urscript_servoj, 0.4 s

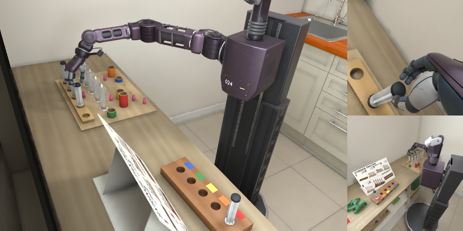R joints 93 78 -100 53 117 -54 -38, 482 -574 148, 0 0 -100, 100 9 0, 29, tips 13 20 104, 20 61 105, 5 61 105, -8 34 55, -18 33 50. Torso joints 637. Base. Camera 1028 490 765, -62 -55 -56, -69 72 6
servoj([1.6212, 1.3625, -1.7398, 0.9320, 2.0385, -0.9387, -0.6706])
rq_move(164)
set_thumb([0.013, 0.020, 0.104])
set_index([0.020, 0.061, 0.105])
set_middle([0.005, 0.061, 0.105])
set_ring([-0.008, 0.034, 0.055])
set_little([-0.018, 0.033, 0.050])
set_torso([0.637])
set_base([0.000, 0.000, 0.0000])

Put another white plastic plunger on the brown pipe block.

servoj([1.5974, 1.3604, -1.7390, 0.9291, 2.0558, -0.9192, -0.6820])
rq_move(189)
set_thumb([0.013, 0.019, 0.104])
set_index([0.020, 0.055, 0.105])
set_middle([0.005, 0.053, 0.105])
set_ring([-0.008, 0.034, 0.056])
set_little([-0.018, 0.033, 0.051])
